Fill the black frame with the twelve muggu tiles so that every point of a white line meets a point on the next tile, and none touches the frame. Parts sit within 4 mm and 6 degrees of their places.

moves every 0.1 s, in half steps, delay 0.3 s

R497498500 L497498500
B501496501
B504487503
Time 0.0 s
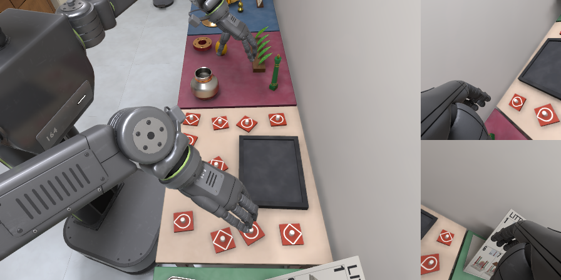C554 R499607293500600500595500468081t513490603i518589604m503590605r489590602l476588586e417557253 L511620413500600500405500532080t513510603i518411604m503410605r489410602l476412586e443586480

B508474507
B512462510
B516452513
B518445514
R499500499 B519441516
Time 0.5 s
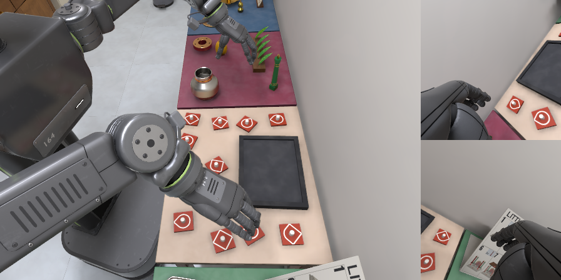C554 R499607288500600499595500469081t513490603i518589604m503590605r489590602l476588586e418557248 L510620408500600499405500531080t513510603i518411604m503410605r489410602l476412586e442586475

B519440516
B519442515
B517447513
B514455512
B511466509
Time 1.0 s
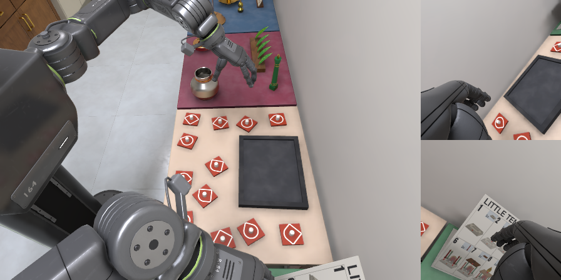C554 R504607262500600500597500474081t513490603i518589604m503590605r489590602l476588586e424557219 L508620382500600500403500525080t513510603i518411604m503410605r489410602l476412586e436586448

B507479506
B503491502
hold
L499500504
hold
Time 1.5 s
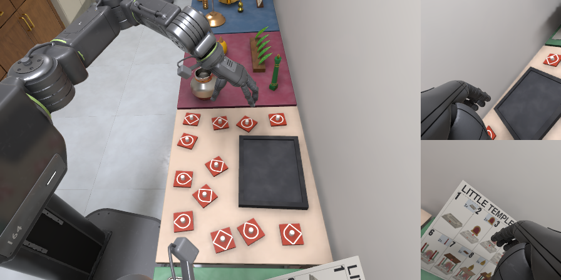C554 R507607246500600500598500478081t513490603i518589604m503590605r489590602l476588586e429557199 L507619366500600500402500522080t513510603i518411604m503410605r489410602l476412586e433586428

hold
hold
hold
hold
hold
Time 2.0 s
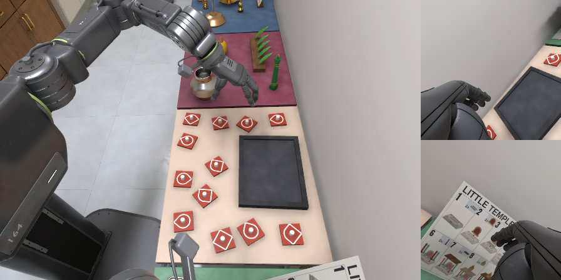C554 R507607247500600500597500478081t513490603i518589604m503590605r489590602l476588586e430557198 L507620367500600500403500522080t513510603i518411604m503410605r489410602l476412586e433586427

Li499500500m500506500r500501500
Li498500500m500528495r500517501l501507503
Li496500500m501547477r501544490l503531505
Li496500500m502543464r502553464l506551488
Lm503523467r502536457l505545464
Lr501512466l505522461
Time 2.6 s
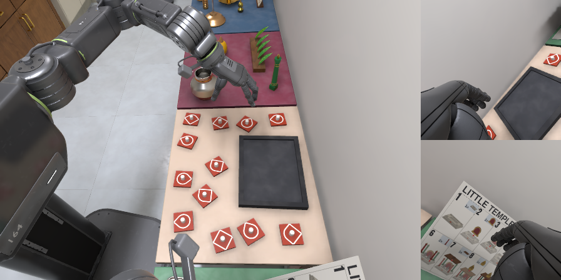C554 R507607247500600500597500478081t513490603i518589604m503590605r489590602l476588586e430557198 L507620367500600500403500522080t513510603i517411604m503421605r490414603l477414587e433586427

Lm500502493
Lm500501495
L499500501t500498501i500503501r500500498l500500498
L502510507500502500500t500492501i500508501l500500499
L506526517500506500500t500489501i500512501
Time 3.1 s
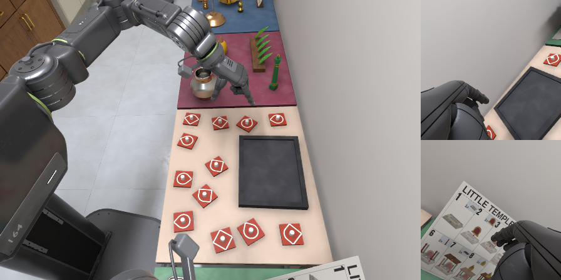C554 R507607247500600500597500478081t513490603i518589604m503590605r489590602l476588586e430557198 L507620367500600500403500522060t513511603i513412604m505463566r491466558l482467553e433586427

L516554535500512500500t500488501i500510500
L525580552500516500500
L534604566501520499500i500507499
L537614574500522497500t500497498i500510499
L538620579500524497500t500493499i500511500
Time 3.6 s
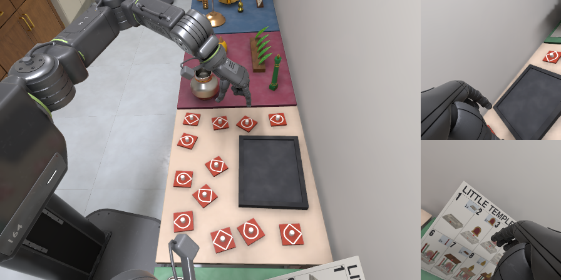C554 R507607247500600500597500478081t513490603i518589604m503590605r489590602l476588586e430557198 L508623369499600500403500524047t513503604i513424607m505464562r491466556l482467551e431587428

L535618576501522499500t500490500i500511500
L531608566501520499500t500489500i500504500
L525592552501516499500t500489500i500504500
L515566534t500499499i500504499
L507540518t501489498i502517496m500500498r500500498l500500498
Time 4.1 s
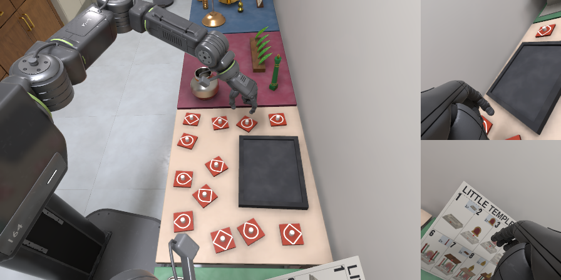C554 R507607247500600500597500478081t513490603i518589604m503590605r489590602l476588586e430557198 L517649386499600500409500541026t513490605i513438605m505464562r491466556l482467550e430589428

L502518507501502499500t500497500i500501500m500499500r501500500l501500500
Lt500490499i500506499r500500499l501500499
L499500499t499501501i499492502m500500501r500500501l500500501
Li499495501
hold
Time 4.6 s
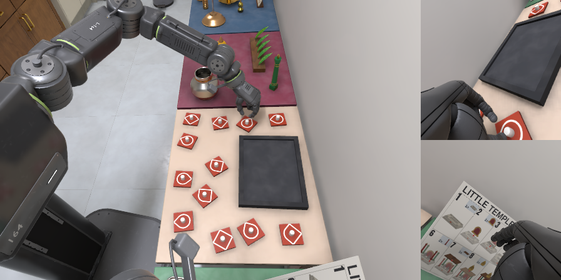C554 R507607247500600500597500478081t513490603i518589604m503590605r489590602l476588586e430557198 L520663393500600500412500548008t514478604i514451603m505464561r492466555l482467549e435592426

hold
hold
hold
L497496497
hold
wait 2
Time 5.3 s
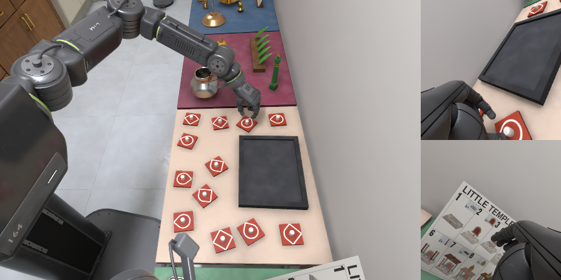C554 R507607247500600500597500478081t513490603i518589604m503590605r489590602l476588586e430557198 L520664393500600500413500548012t513478605i513443605m505463562r492466556l482467550e435592426

L497506500
L497516500
L499524499
L499526499
L499524499
L497524500t500496500i500503500
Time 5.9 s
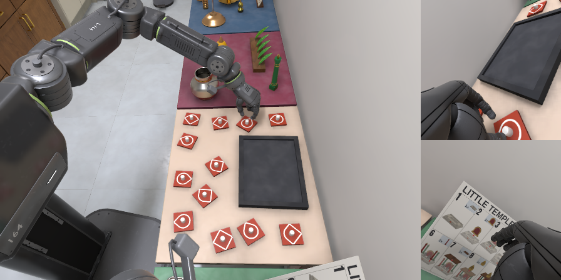C554 R507607247500600500597500478081t513490603i518589604m503590605r489590602l476588586e430557198 L520665393500600500413500548012t513478605i513443605m505463562r492466556l482467550e435592426

L499518499t500494500i500505500
L499512499t500494500
L499506499t500495500i500505500
Lt500495500i501505500
Lt500495500i501505500
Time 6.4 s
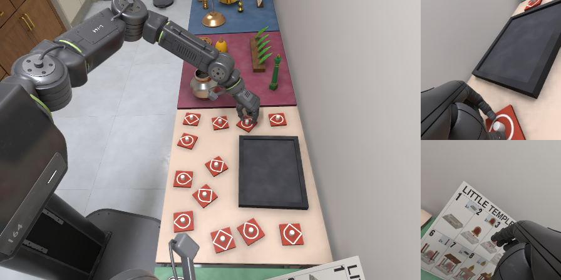C554 R507607247500600500597500478081t513490603i518589604m503590605r489590602l476588586e430557198 L520670393500600500413500548008t513475605i513445605m506464562r492466556l482467550e437594425

Lt500497499i500503499
Lt501493497i501507497m500500498r500500498l501500498
Lt501491496i502509496m500500497
Lr500500497
Li501509497m500500497l501500498
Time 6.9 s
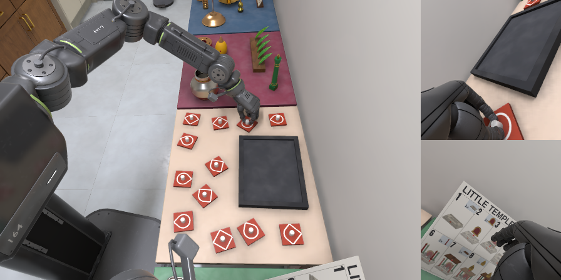C554 R507607247500600500597500478081t513490603i518589604m503590605r489590602l476588586e430557198 L520671393500600500413500548002t513471605i513449606m505464562r492466556l482467550e437594425

L499490499t501491498m500500497r500500498
L499480496r500500498l500500498
L497466483500496500500m500500497r500500498l500500498
L497458463500490500500
L496456429500480500500m500500498r500500498l500500498
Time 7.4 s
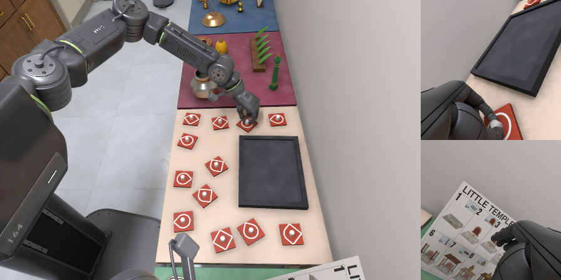C554 R507607247500600500597500478081t513490603i518589604m503590605r489590602l476588586e430557198 L520671393500600500413500548001t513470604i513450605m506463558r492467552l483467547e437594425

L496462395500470500500m500500498r500500498
L497474369500462500500e546510478
L498486353500458497500e569516464
L498494347500456497500m500499499r500499499l500499499e588522446
L496496346500456497500
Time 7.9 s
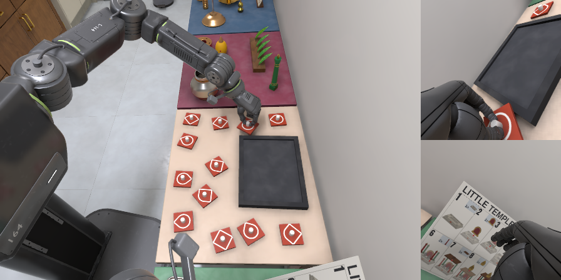C554 R507607247500600500597500478081t513490603i518589604m503590605r489590602l476588586e430557198 L520664383499600501408499539001t513470605i513450605m506463555r492467549l482467545e437593425

L495498347499456499500
L495500353499458499500
L495506373499464499500r499499499l500499499
L496510398499470499500e569526408
L496514435500480500500e547510434
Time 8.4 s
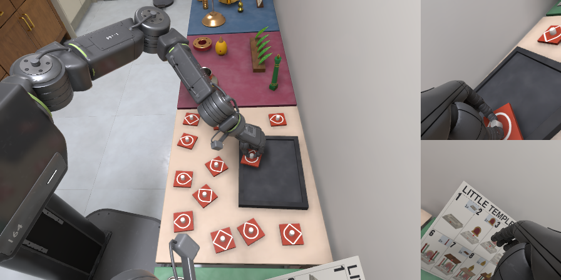C554 R507607247500600500597500478081t513490603i518589604m503590605r489590602l476588586e430557198 L520662350500600501400500508001t513470605i513450605m506462553r492466548l482466544e456598413

L497512466e529496459
L497508486500496500500t501490497r500499500e515494479
hold
hold
hold
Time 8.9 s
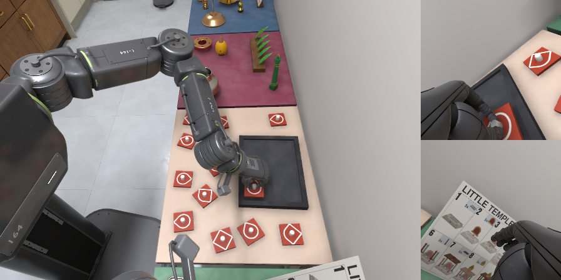C554 R507607247500600500597500478081t513490603i518589604m503590605r489590602l476588586e429557198 L519665329500600500401500487001t513470605i513450605m506462553r491465547l482465543e470603396

hold
hold
L500498503
hold
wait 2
L497500500500498503500
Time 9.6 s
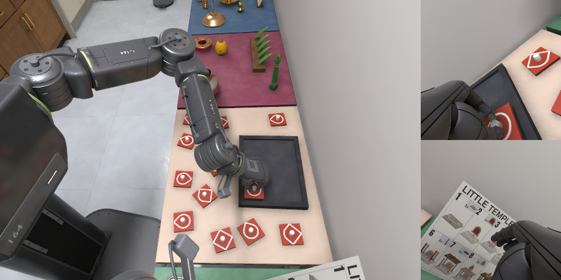C554 R507607247500600500597500478081t513490603i518589604m503590605r489590602l476588586e429557198 L519665329500600500401500487001t513470605i513450605m506462553r491464547l482465543e471603395

L497502500500494503500e506494494
L497506500500494503500e507490493
L499510501e507490493
L496510499
L493508496
L494504494
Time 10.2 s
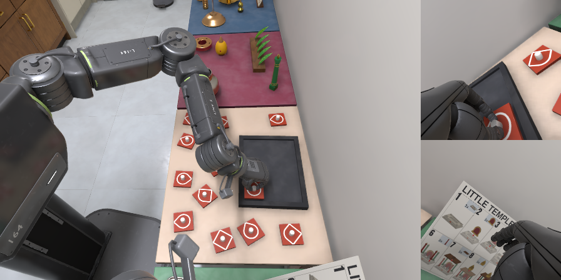C554 R507607247500600500597500478081t513490603i518589604m503590605r489590602l476588586e429557198 L519666329499600500401499484001t513470605i513450605m506462553r491464547l482465543e471602395

L494504497
hold
hold
hold
Lt501493498i501507498
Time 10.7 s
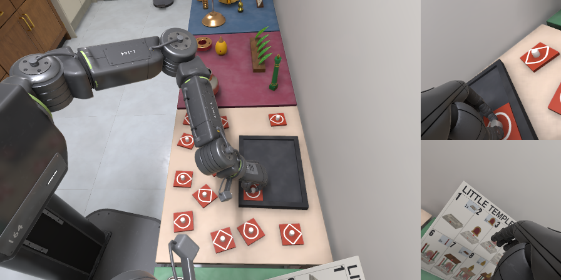C554 R507607247500600500597500478081t513490603i518589604m503590605r489590602l476588586e429557198 L519668328498600500401498484001t513470605i513450605m506462553r491464547l482465543e472602394

L499496499t500498499i500502499
Lt500501500i500499500
Lt500502500i500499500
L499488501t500502500i500499500
L497478497t500502500i500498500e506480497
L497468483500504500500t500506500i500495500m500500501r500500501l500500501e513470487
L492466459500506500500t500506500m500500503r500501504l501502502e522462471
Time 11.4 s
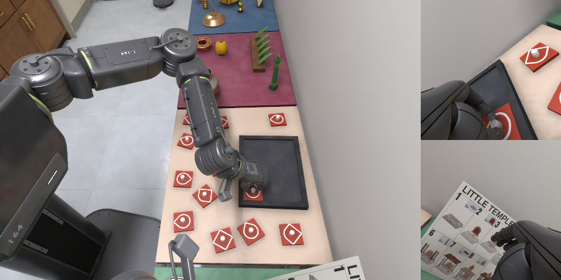C554 R507607247500600500597500478081t513490603i518589604m503590605r489590602l476588586e429557198 L519668328498600500401498484004t513472605i513448605m506462553r491464547l482465543e472602394

L487470424500512500500m500502506r500501503l501502504e537452439
L483482394499516499500m500501506r500501505l500501503e547448406
L484500387500518497500m499501506r500501504l500500502e544456397
L486516400500516497500r500501504l500500501e532486403
L489522431m500500502r500500502l500500501
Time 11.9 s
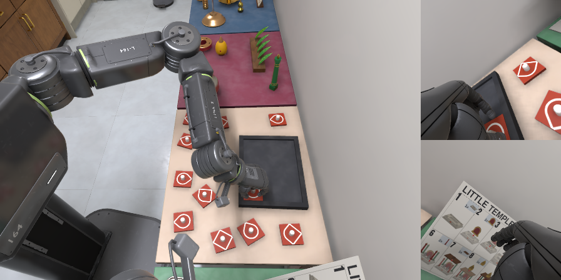C554 R507607247500600500597500478081t513490603i518589604m503590605r489590602l476588586e429557198 L517662320498600500401498489012t512478605i513443605m506464557r491465551l482467546e475595389

L492522462500506500500l500500501
Lr500500501l500500501
L497506497l501500501
Ll501500501
Ll500500501
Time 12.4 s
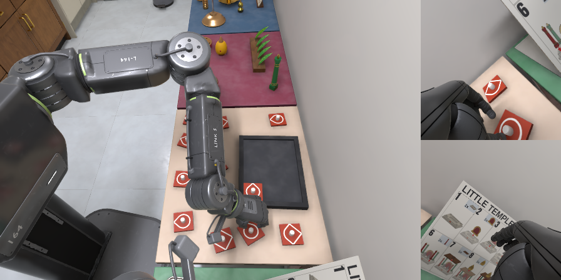C554 R507607247500600500597500478081t513490603i518589604m503590605r489590602l476588586e429557198 L515665302500600501400500498012t512478605i513443605m505464562r492466555l482467548e482591372

Ll500500502
L499500501
L499506501
L499512501499500499500
L499520501
L499524501t500497500i499503500
L499524501t500495500i500505500
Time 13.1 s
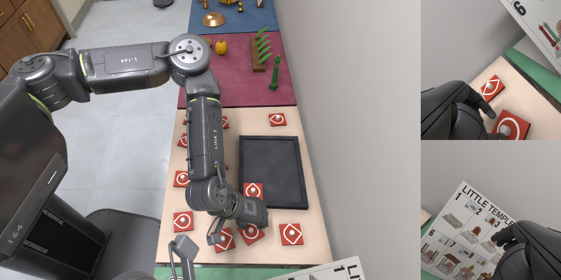C554 R507607247500600500597500478081t513490603i518589604m503590605r489590602l476588586e429557198 L515666302499600500400499498012t512478605i513443605m506464562r492466556l482467550e482592371

L500518500t500495500i500505500
L500510500t500495500i501506500
Lt500495500i500506500
L497500500t500495500i500506500
Lt500500499i501507500
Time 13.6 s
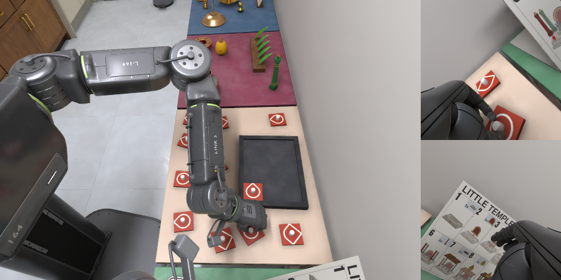C554 R507607247500600500597500478081t513490603i518589604m503590605r489590602l476588586e429557198 L515671302500600500400500498006t512474605i513447606m506464562r492466556l482467550e482595371

L499494501t501495498i501506498l500500499
L500484503500502500500t501490497i502510496m500500498r500500498l500500498
L506470511500508500500t501488497m500500497l501500498
L515458525500516500500t501485496i502511495r500500497l501500498
L530454549500530500500t501487497m500500497l501500498e485458561
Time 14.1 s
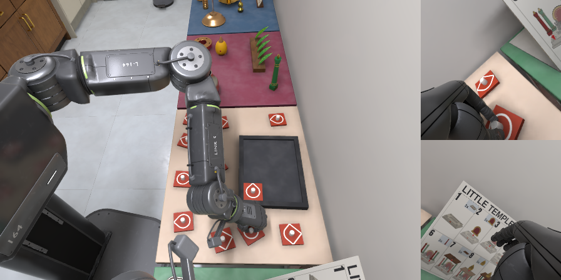C554 R507607247500600500597500478081t513490603i518589604m503590605r489590602l476588586e429557198 L515671302500600500400500498003t512473605i513451607m506464562r492466556l482467550e482596371

L546454573500544500500r500500498
L558464590500556500500t501491498i501510497m500500497r500500498l500500498
L562476597500562500500t502490497i501511497r500500498
L558498587500556500500t503489497m500500498r500500498l500500498
L546516570499544499500t503487496i502513496m500500498r500500498e481488534
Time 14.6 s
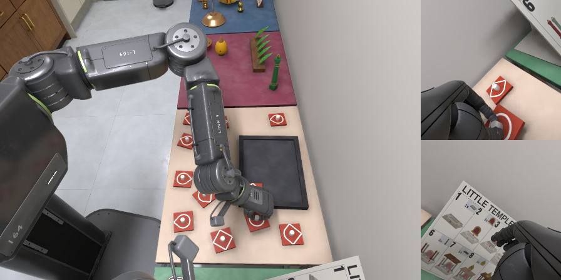C554 R507607247500600500597500478081t513490603i518589604m503590605r489590602l476588586e429557198 L520664309500600500401500514001t512471605i514451606m506464558r492467552l483467547e479589381

L532524545499528499500r500499498l500499498e493500513
L517522525499516499500t502488496m500499498e500506500
L504516510r500499499e501508499
hold
L497500500501500499500
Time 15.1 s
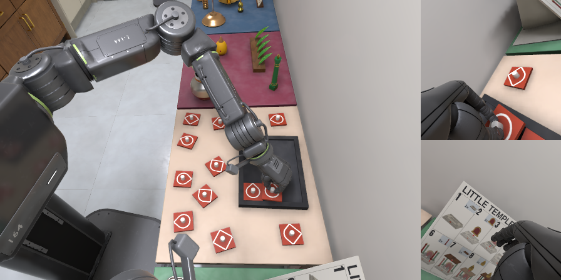C554 R507607247500600500597500478081t513490603i518589604m503590605r489590602l476588586e429557198 L532663327500600500413500550001t512471605i513452606m506464555r492467549l482467544e473585394

Lr500499499l500499499
hold
hold
L499498499500494500500
L499500499500488500500r499499499
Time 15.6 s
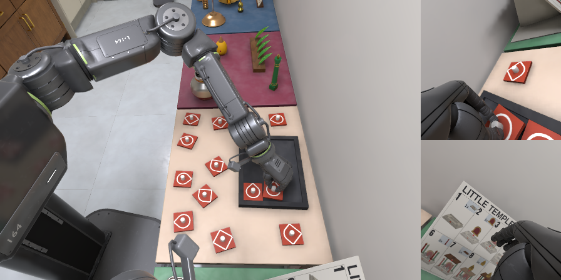C554 R507607247500600500597500478081t513490603i518589604m503590605r489590602l476588586e430556198 L533666328500600500415500553002t512471605i513452606m506463553r492465548l482466543e473586394

L497500500500482500500
L497500500499480499500
L497500500500484497500
L496500499500488497500
L499502499
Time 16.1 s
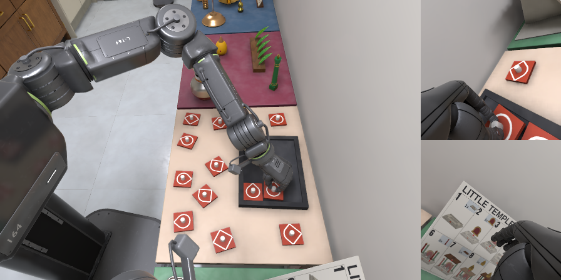C554 R507607247500600500597500478081t513490603i518589604m503590605r489590602l476588586e430556198 L533666328500600500411500546002t512471605i513452606m506463553r491464547l482465543e473587394

L497508500
L494508497
L491508494
hold
L497502497
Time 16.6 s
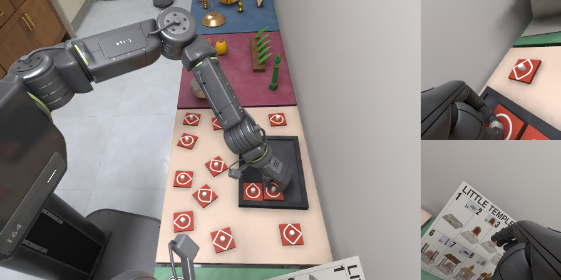C554 R507607247500600500597500478081t513490603i518589604m503590605r489590602l476588586e430556198 L533667328501600500408501540002t512471605i513452606m506463553r491464547l482465543e473589394

hold
L497500500t503488497
hold
hold
hold
